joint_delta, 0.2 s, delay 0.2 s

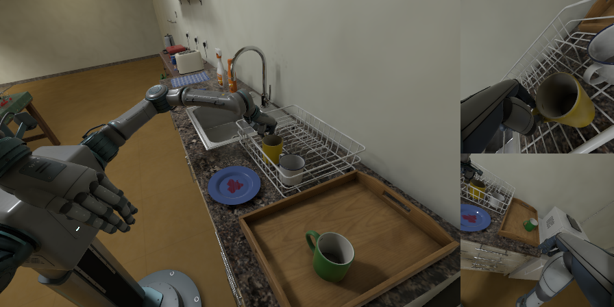R joints 156 59 83 123 74 117 -157, 353 -133 314, 0 1 -100, 100 4 0, 93, tips 15 -10 122, 21 103 119, 4 105 123, -13 105 119, -28 101 98. L joints 119 57 62 80 -84 -82 76, 651 411 93, -5 11 -99, -88 -48 -1, 0, tips 16 -43 120, 18 -53 120, 6 -34 79, -8 -28 68, -16 -30 59. Torso joints 764. Camera 633 -332 593, -15 78 -61, 99 11 -11

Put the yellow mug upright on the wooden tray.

R500501500500500500500500 L504499501498505495498500t501488495i502511496m501501494r500500495l500499499
